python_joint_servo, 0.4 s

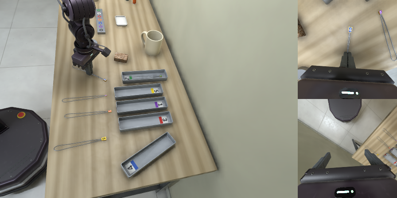R joints 156 -1 -137 102 -29 56 -164, 441 1 289, 0 0 -100, 0 100 0, 110. L joints 103 87 -123 105 -71 -5 -60, 366 451 13, 0 0 -100, 23 -97 0, 1. Torso joints 696. Camera 824 122 623, -24 52 -82, 79 59 14
right.servo_j([2.725, -0.010, -2.400, 1.788, -0.498, 0.974, -2.865])
right.gripper.move(0.110)
left.servo_j([1.805, 1.517, -2.150, 1.839, -1.233, -0.079, -1.039])
left.gripper.move(0.001)
torso.move(0.696)

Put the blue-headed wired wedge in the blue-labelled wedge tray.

right.servo_j([2.725, -0.009, -2.401, 1.788, -0.497, 0.974, -2.866])
left.servo_j([1.857, 1.487, -2.054, 1.825, -1.351, -0.005, -0.962])
left.gripper.move(0.000)
